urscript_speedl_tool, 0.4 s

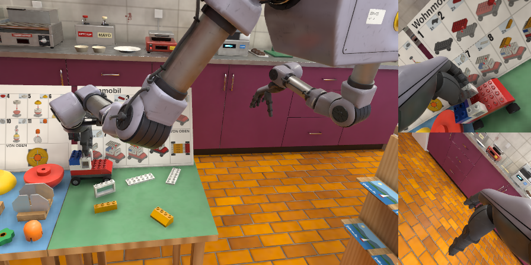R 315 448 1222, 0 100 0, -52 0 86, 96, tips 15 -12 123, 26 105 124, 5 106 125, -16 106 122, -40 102 103. L -342 499 854, 2 100 4, 19 4 -98, 9, tips 15 -34 124, 21 -58 125, 5 -59 125, -12 -43 55, -28 -40 51. Base. Camera 597, 3 43 90, 100 -7 0

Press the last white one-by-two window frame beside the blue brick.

speedl(in_tool([0.000, 0.000, 0.000, 0.00, 0.00, 0.00]), a=5) # right
rq_move(0) # right
set_thumb([0.000, 0.000, 0.000]) # right
set_index([0.000, 0.000, 0.000]) # right
set_middle([0.000, 0.000, 0.000]) # right
set_ring([0.000, 0.000, 0.000]) # right
set_little([0.000, 0.000, 0.000]) # right
speedl(in_tool([0.001, -0.005, 0.000, -0.03, -0.04, 0.02]), a=5) # left
rq_move(255) # left
set_thumb([0.000, 0.000, 0.000]) # left
set_index([0.000, 0.000, 0.000]) # left
set_middle([0.000, 0.000, 0.000]) # left
set_ring([0.000, 0.000, 0.000]) # left
set_little([0.000, 0.000, 0.000]) # left
set_base([0.000, 0.000, 0.000])
